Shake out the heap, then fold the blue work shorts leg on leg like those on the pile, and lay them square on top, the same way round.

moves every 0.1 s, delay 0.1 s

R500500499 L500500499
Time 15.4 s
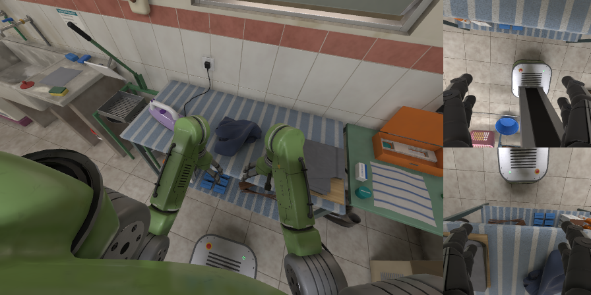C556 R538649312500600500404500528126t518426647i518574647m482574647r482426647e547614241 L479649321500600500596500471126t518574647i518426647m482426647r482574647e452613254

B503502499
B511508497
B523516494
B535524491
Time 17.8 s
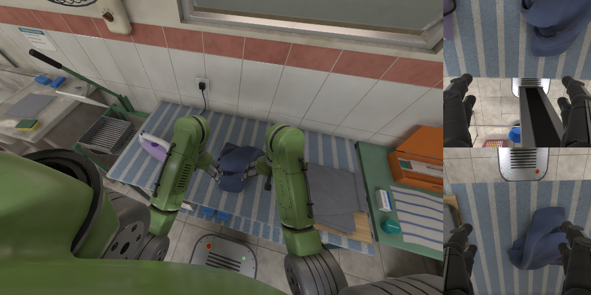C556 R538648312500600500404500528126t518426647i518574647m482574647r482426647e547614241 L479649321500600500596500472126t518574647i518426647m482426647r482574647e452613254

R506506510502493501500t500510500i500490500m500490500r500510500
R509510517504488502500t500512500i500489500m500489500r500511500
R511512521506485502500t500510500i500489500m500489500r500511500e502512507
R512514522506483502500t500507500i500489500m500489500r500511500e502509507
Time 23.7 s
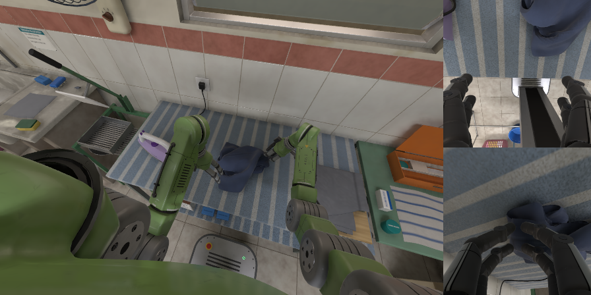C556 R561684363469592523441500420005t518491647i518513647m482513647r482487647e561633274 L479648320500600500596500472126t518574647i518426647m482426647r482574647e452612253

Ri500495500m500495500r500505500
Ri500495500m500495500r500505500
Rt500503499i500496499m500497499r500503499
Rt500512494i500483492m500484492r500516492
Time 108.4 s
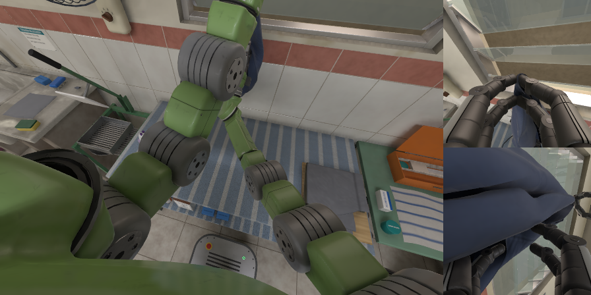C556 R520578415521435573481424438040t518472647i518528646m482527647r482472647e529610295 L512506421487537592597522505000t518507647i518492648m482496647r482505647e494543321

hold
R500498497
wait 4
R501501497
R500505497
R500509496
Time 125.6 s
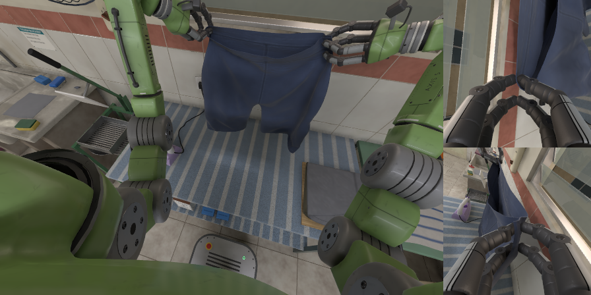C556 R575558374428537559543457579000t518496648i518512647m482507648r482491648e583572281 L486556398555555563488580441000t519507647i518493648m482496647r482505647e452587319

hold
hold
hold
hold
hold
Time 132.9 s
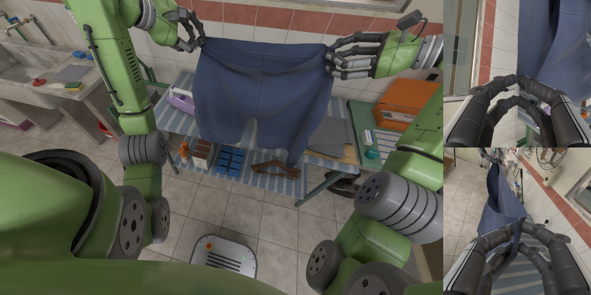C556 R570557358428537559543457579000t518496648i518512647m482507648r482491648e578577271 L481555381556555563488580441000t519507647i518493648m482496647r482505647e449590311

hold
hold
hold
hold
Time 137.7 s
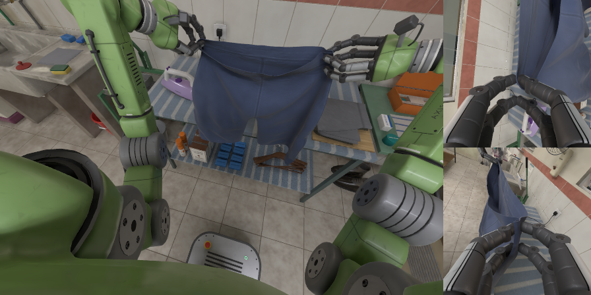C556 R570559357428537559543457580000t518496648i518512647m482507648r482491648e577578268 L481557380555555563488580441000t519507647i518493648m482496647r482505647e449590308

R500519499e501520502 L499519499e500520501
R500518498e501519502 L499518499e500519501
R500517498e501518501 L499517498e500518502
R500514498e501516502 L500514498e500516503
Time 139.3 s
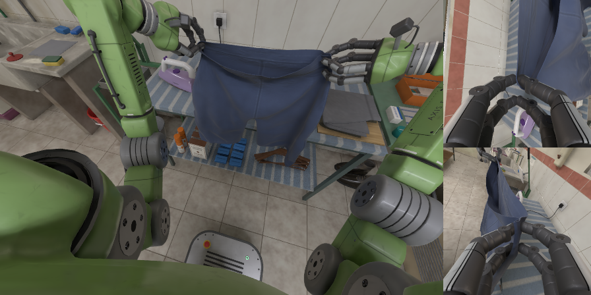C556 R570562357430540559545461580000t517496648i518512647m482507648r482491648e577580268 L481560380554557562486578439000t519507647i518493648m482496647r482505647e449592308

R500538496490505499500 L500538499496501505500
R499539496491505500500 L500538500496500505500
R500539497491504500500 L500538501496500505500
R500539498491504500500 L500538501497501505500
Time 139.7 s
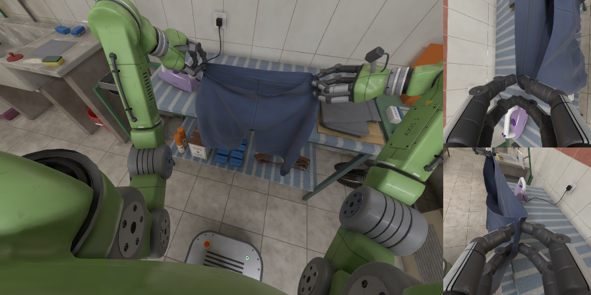C556 R570579356434547558551471581000t517496648i518512647m482507648r482491648e573586265 L481576381550564558481574435000t519507647i518493648m482496647r482505647e451600304

R500538498491505499500 L500538501497501504500
R500538498491506500500 L500538501497500504500
R500538498491506500500 L500538501497500504500
R500539499491506501500 L500538502497501504500
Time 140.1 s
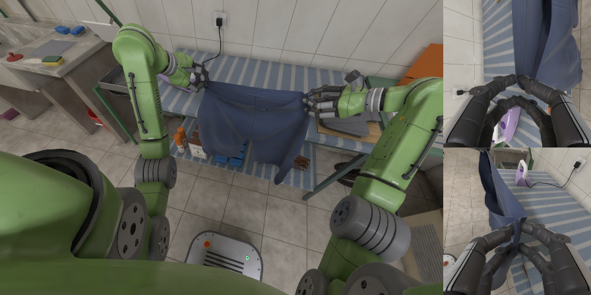C556 R570595356438554556556482581000t517496648i518512647m482507648r482491648e570592262 L481592382546570555476570432000t519507647i518493648m482496647r482505647e452608301

R501538499491506500500e497506498 L500538502497501504500e503521497
R501537499491506500500 L501538503497501504500
R500537499492506500500 L501539503497500504500
R500537499492506500500 L501538503497500503500
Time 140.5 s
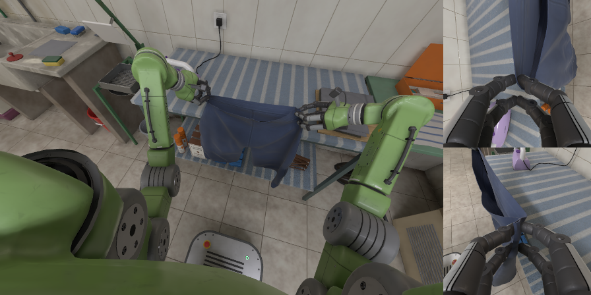C556 R570611356442561554563492577000t517496648i518512647m482507648r482491648e568596260 L482608383543574551471565430000t519507647i518493648m482496647r482505647e454616298

R500537500492506500500 L500538503498500503500
R501533500493505501500 L500535503498501503500
R501527500495504501500 L500528502498501503500
R501518500496503500500 L500518501
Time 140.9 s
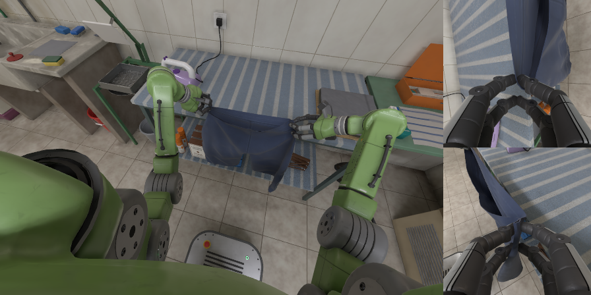C556 R570626356444565551569501573000t517496648i518512647m482507648r482491648e566601259 L482624385540578548468561428000t519507647i518493648m482496647r482505647e455623295

R500508499 L500507500
hold
L499498499
hold
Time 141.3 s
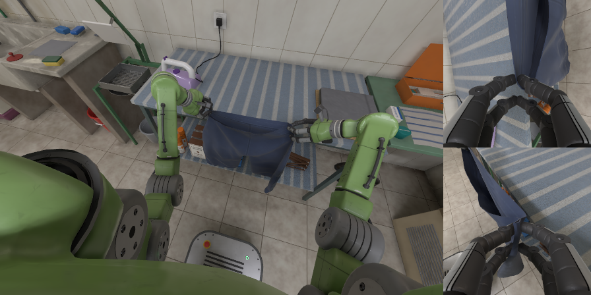C556 R570630356446567551570503571000t517496648i518512647m482507648r482491648e566603259 L482627385539579547467560427000t519507647i518493648m482496647r482505647e455625294

hold
R501500502499502500500 L500500503500499500500
R502503506498504501500e502504506 L501504507e501498503
R503507510497506502500e502503505 L503509511500499501500e502501507
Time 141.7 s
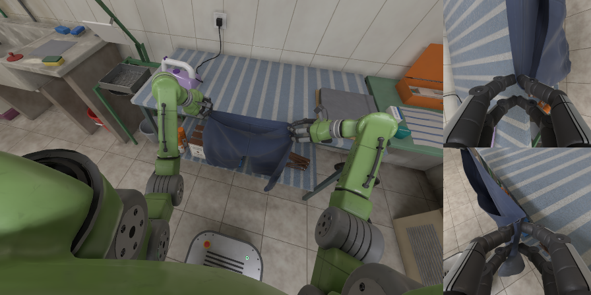C556 R570631357446567551571504570000t517496648i518512647m482507648r482491648e566603259 L482628386539579548468560427000t519507647i518493648m482496647r482505647e455625294

R504510513496508503500 L503512514499498501500
R505511515495509503500 L504512517499497501500
R505510517495509503500 L504512517
R505510517495510503500 L505512518500498500500
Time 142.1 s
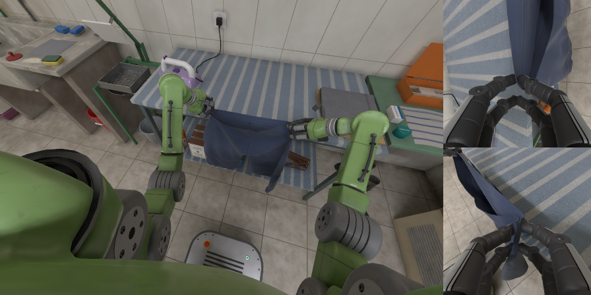C556 R572635363449568552578511561000t517496648i518512647m482507648r482491648e567603262 L484633392537580547469558425000t519507647i518493648m482496647r482505647e456624297

R504509517494511503500 L505511518500497500500
R504507517494511503500 L505508519500497501500
R505505519494511503500 L505507520500497501500
R505504520495511503500 L506505520
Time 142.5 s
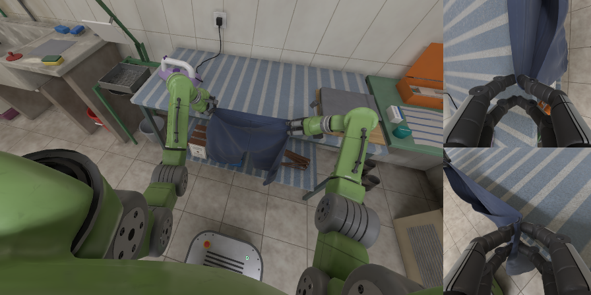C556 R574639370453570553585520548000t517496648i518512647m482507648r482491648e568602267 L486638400534581548470558424000t519507647i518493648m482496647r482505647e458624301

R505503520495511503500 L506505520499498500500
R505503520496511503500 L506503521499497500500
R505502521496511503500 L505503521
R504501521495511503500 L506502521501498500500
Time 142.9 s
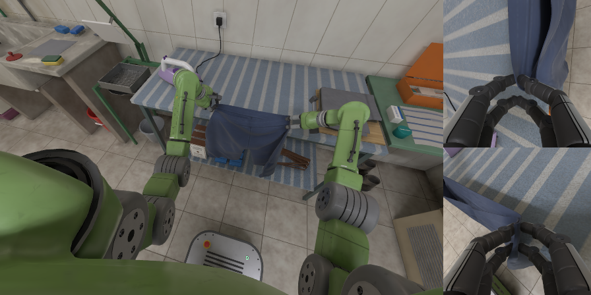C556 R576642379458572555590527534000t517496648i518512647m482507648r482491648e569600273 L489641409532582547473556422000t519507647i518493648m482496647r482505647e460620308

R504500521495511503500 L506501521501498501500
R504500517496510502500 L505500517500498501500
R503499512498507501500 L503499512
R501498506499504501500 L502499506
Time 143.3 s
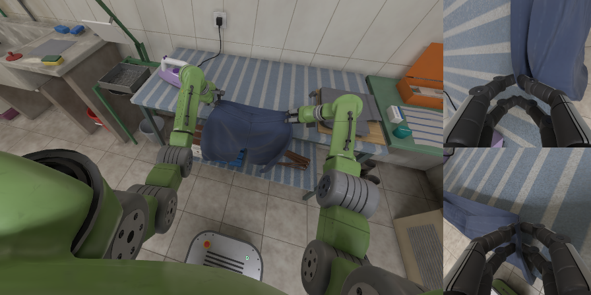C556 R578643387462574556593533519000t517496648i518512647m482507648r482491648e570597280 L491642417530582548474556421000t519507647i518493648m482496647r482505647e462616314

hold
Re500505501 Le500498501
hold
hold
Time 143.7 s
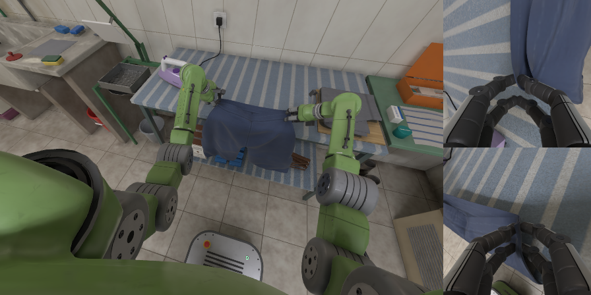C556 R578642388463574556593533517000t517496648i518512647m482507648r482491648e571597282 L492641418531582548474556421000t519507647i518493648m482496647r482505647e462615315

hold
hold
B502500500
B506500500
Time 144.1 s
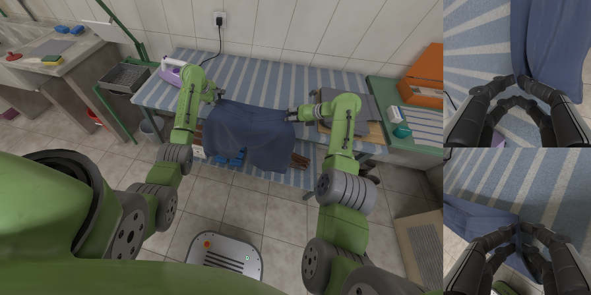C556 R578643388463574556593533517000t517496648i518512647m482507648r482491648e571598282 L492642418531582548474556421000t519507647i518493648m482496647r482505647e462615315

B513500500
B520500500
B527500500
B533500500
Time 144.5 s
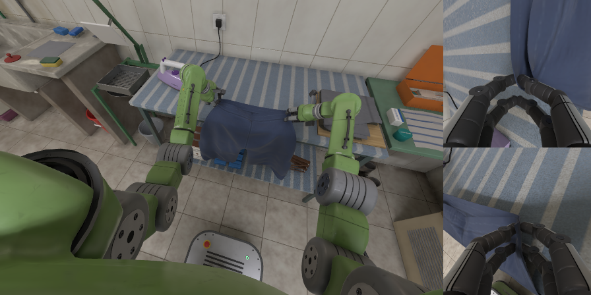C556 R578642389463574556593533517000t517496648i518512647m482507648r482491648e571598282 L492641419531582548474556421000t519507647i518493648m482496647r482505647e462615315

B538500500
B543500500
B547501500
B551501500
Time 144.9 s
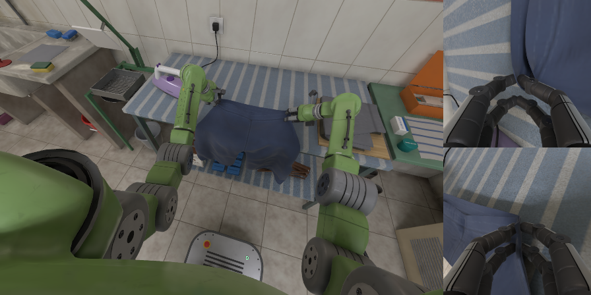C556 R578642388463574556593533517000t517496648i518512647m482507648r482491648e570598280 L492641418531582548474556421000t519507647i518493648m482496647r482505647e461615314

B554500500
L499500500 B556500500
B557500500
B556501500
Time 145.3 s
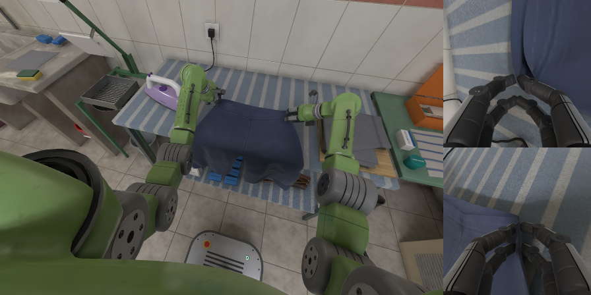C556 R578643388463574556593533517000t517496648i518512647m482507648r482491648e570598279 L492642418531582548474556421000t519507647i518493648m482496647r482505647e461615313

B556500501
B554500501
B552500500
B549501500
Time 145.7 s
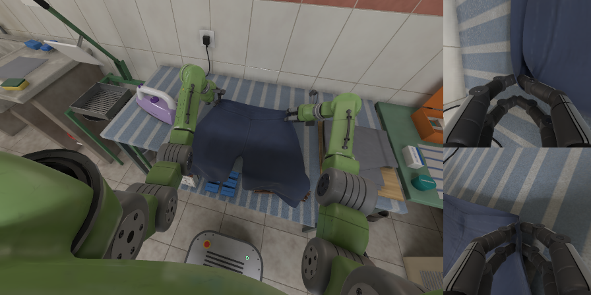C556 R578642388463574556593533517000t517496648i518512647m482507648r482491648e570598279 L492642418531582548474556421000t519507647i518493648m482496647r482505647e461615312

B545501500
B539500500
B534500500
B527500500
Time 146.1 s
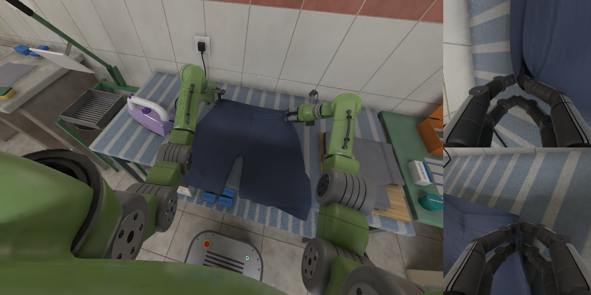C556 R578643388463574556593533517000t517496648i518512647m482507648r482491648e570598279 L492642417531582548474556421000t519507647i518493648m482496647r482505647e461615312

B521500500
B514500500
B508500500
hold
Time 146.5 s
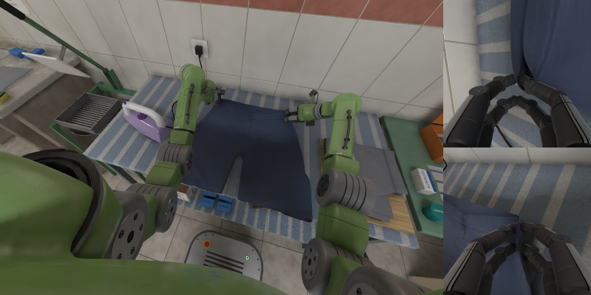C556 R578643388463574556593533517000t517496648i518512647m482507648r482491648e570598280 L491642417530582548474556421000t519507647i518493648m482496647r482505647e461615314

hold
hold
hold
hold
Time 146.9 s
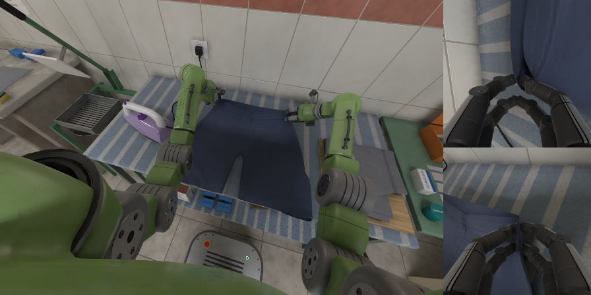C556 R578642388463574556593533517000t517496648i518512647m482507648r482491648e571598282 L492641418531582548474556421000t519507647i518493648m482496647r482505647e462615315

L500499500
hold
hold
hold
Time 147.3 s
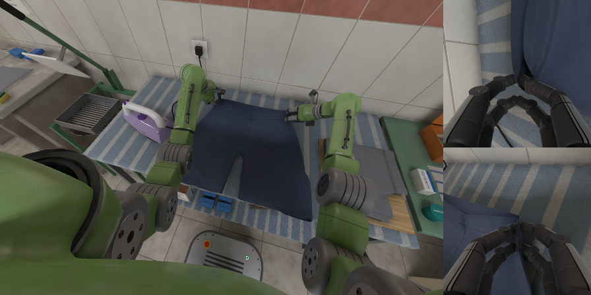C556 R578643388463574556593533517000t517496648i518512647m482507648r482491648e571598282 L492641418530582548474556421000t519507647i518493648m482496647r482505647e462615315

R500500500 L500500500499500501500
R501502502500499499500e502503506 L501502503498500502500e501495504
R502503504500498499500 L502504506496499503500
R502504505500498499500 L503505508495499504500
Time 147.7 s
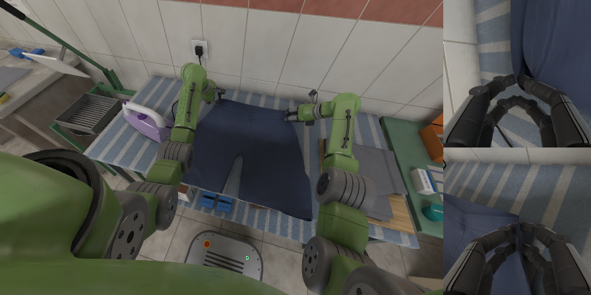C556 R578643389463575555593533518000t517496648i518512647m482507648r482491648e571598282 L492642419529584547473554420000t519507647i518493648m482496647r482505647e462613316

R503504506500498498500 L503505508494499505500
R502505506500498498500 L502506507494499505500
R502504506500497498500 L502505508495499504500
R502505505 L502505508495499504500
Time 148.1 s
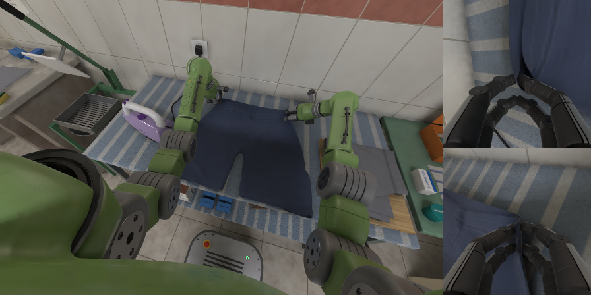C556 R579645392463576554593531521000t517496648i518512647m482507648r482491648e572597286 L493645422523589540471545415000t519507647i518493648m482496647r482505647e465607322

R503504505500498498500 L503505508494499505500
R502505505500498498500 L503505508495499505500
R502503504500498498500 L502504506496499504500
R502503502 L501503503497500503500
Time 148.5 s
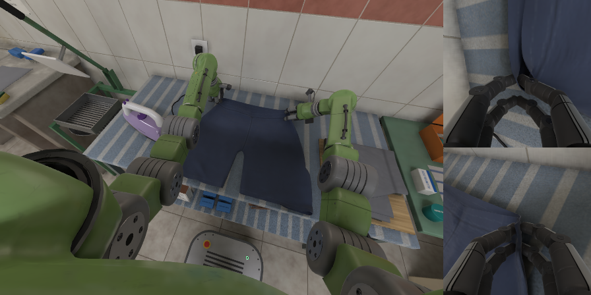C556 R580647394463577552593529524000t517496648i518512647m482507648r482491648e573595289 L494648426516593533470537412000t519507647i518493648m482496647r482505647e468598329

R501501501 L500500501
hold
Re501507502 Le500497502
hold
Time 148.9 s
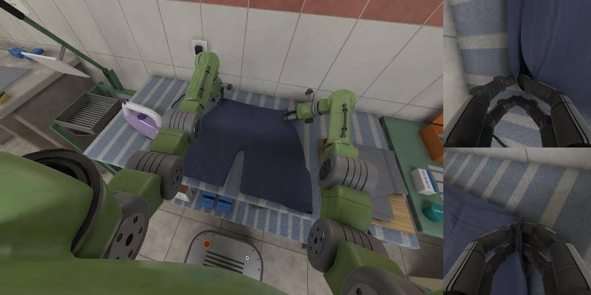C556 R580648395463577552593528524000t517496648i518512647m482507648r482491648e574595291 L494648426515594531469534411000t519507647i518493648m482496647r482505647e469594331

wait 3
Rt502530480i500459472m500458469r500542469 Lt499470480i500543467m500540468r500460469
Rt502515489i500474485m500475483r500526483 Lt499483490i500527483m500524484r500476484
Rt501495497i500496497m500500496r500502495 Lt500502497i500502495m500499496r500501496
Rt501486499i500507500m500511499r500491498 Lt500510499i500490498m500487499r500512499
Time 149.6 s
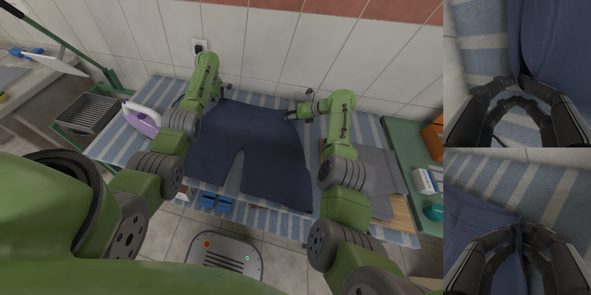C556 R580648395463577552593528524000t517495648i518511647m482507648r482491648e574596291 L494648427515594531469534411000t519507647i518493648m482496647r482505647e469594331

Rt501486500i500510501m500513500r500489500 Lt499511500i500489499m500488500
Rt501488501i500511502m500514501r500488501 Lt499511501i500488500
R499499498500499500500t501497500i500505500m500506500r500495500 Li500495501r500505501
Rt500501500i500501500m500504501r500499500 Lt500504500
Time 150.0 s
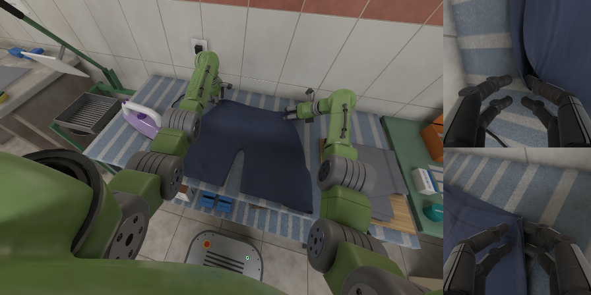C556 R580647395463577552593528524022t518480647i518518647m482517646r482482647e574596290 L494648427515594531469534411018t518518646i518483646m482485646r482515646e469594331

Rm500503501
Ri500499500 Lt500501500i500501500
Rr500501500 Lt500499501
Rm500503502
Lt500498501
hold
Lt500498500
L499499498
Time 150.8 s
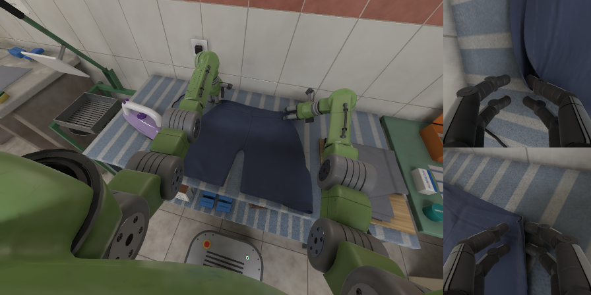C556 R580647395463577552593528525021t518481647i518519647m482518646r482481646e574596291 L494648427515594531469534411020t518518647i518482647m482483646r482517647e469594331

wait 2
Rm500504501
Lt501500499
R500500499
R501499498 L500498501
R504498498m500504502 L500496504
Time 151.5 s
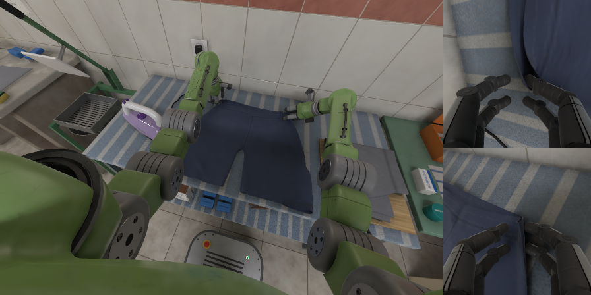C556 R580647395462577552593528525021t518481647i518519647m482518646r482481646e574596291 L494648427515594531469534411019t519517646i518482647m482483646r482517647e469594331

R507494497m500504502 L499491507t499500500
R510490496 L498486507
R510486495m500501500 L497482505t499500501
R509483495m500498499 L497480501
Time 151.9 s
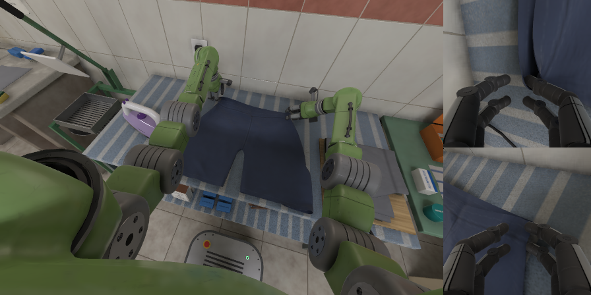C556 R584645394462577552593528525021t518481647i518519647m482522648r482481646e575595290 L494644430515594531469534411019t518518646i518482647m482483646r482517647e469589334

R508482496m500497498 L497480499
R507481497 L497480498
R506481497 L498481498t500498499
R505481497 L498482498t500497499
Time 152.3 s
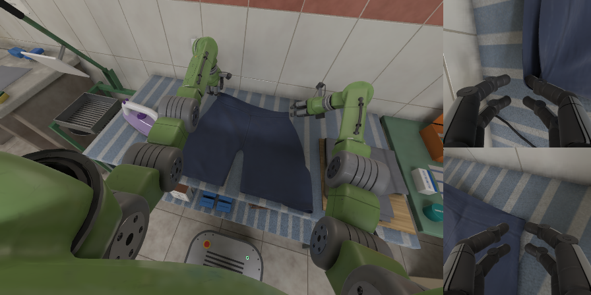C556 R587638393463577552593528525021t518481647i518519647m482519646r482481646e577592290 L493636430515594531469534411021t518519648i518482647m482483646r482517647e469585335

R505482497 L498482498
R505481497 L498481498t500497499
R505481497 L498482497
R504482497 L497482497
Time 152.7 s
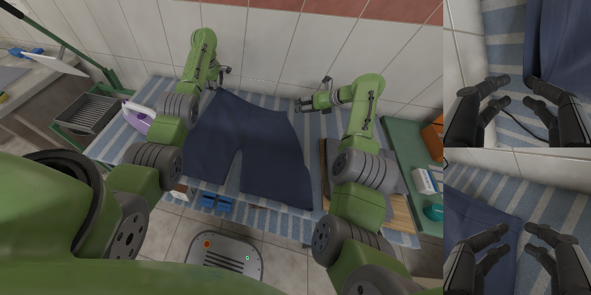C556 R589631392462577552593528525021t518481647i518519647m482519646r482481646e578588290 L493629430515594531469534411020t518518647i518482647m482483646r482517647e469582335

R504484497 L498486497t500497499
R503488498 L499488498
R501493498 L499494498
L499497498t500497498
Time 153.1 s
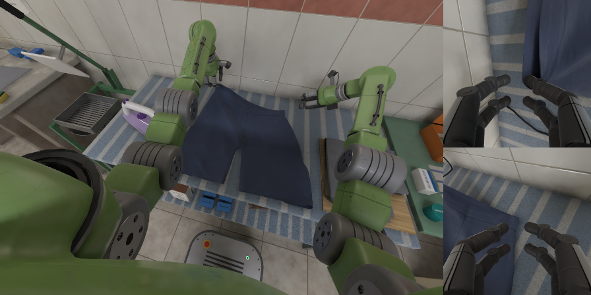C556 R591625392462577552593528525021t518481647i518519647m482519646r482481646e579585290 L492624430515594531469534411019t519518647i518482647m482483646r482517647e468579335

L499499498
Lt500501500
Lt500502501
hold
hold
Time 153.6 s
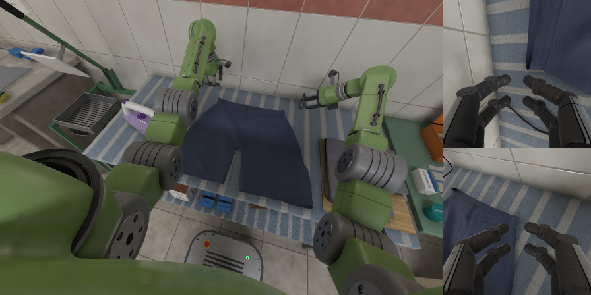C556 R591625391462577552593528525021t518481647i518519647m482519646r482481646e579584290 L492624430515594531469534411018t519517646i518482647m482483646r482517647e468579335

R500498499 L500498498
R500493499 L499493498
R499488499 L499488498
L499490498
R499496498
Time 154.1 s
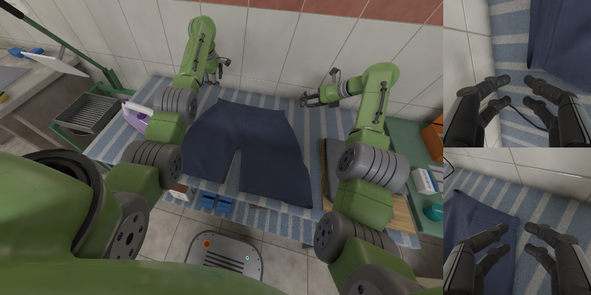C556 R591622392462577552593528525021t518481647i518519647m482519646r482481646e579583290 L492621430515594531469534411018t519517646i518482647m482483646r482517647e468577335

hold
L500500498
hold
hold
hold
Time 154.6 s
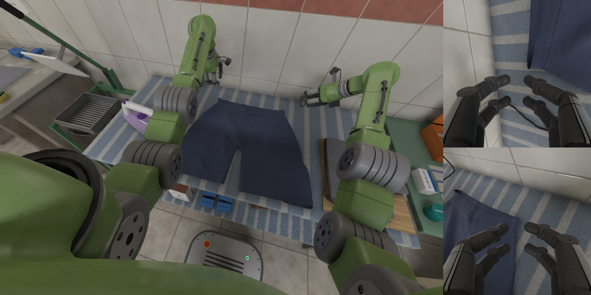C556 R591622391462577552593528525021t518481647i518519647m482519646r482481646e579583290 L492621430515594531469534411018t519517646i518482647m482483646r482517647e468577335

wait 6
R501500498500502499500t500496500i500504500m500504500r500496500 L501500493500504501500t500505500i500496500m500495500r500504500
R503501497500505499500t500492500i500508500m500508500r500492500e499508499 L504501486500508502500t500510500i500491500m500490500r500509500e501503499
R505502495499507499500e499506499 L507503479500513502500m500491500r500509500e502516491
R507503494499509498500e497514496 L508504474500516503500e501511495
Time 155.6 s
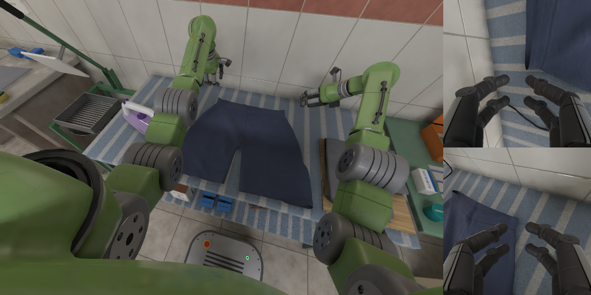C556 R592622391465577553593528522028t518478647i518522647m482522646r482479646e579584289 L493621427515594530464534413026t519521646i518479647m482480647r482520647e468578334

R508503495499510497500 L509506472500519504500
R508504495499511497500 L509504471500519504500
R508504495499511497500 L509506471499519504500
R508504495498511497500 L509505472499519504500
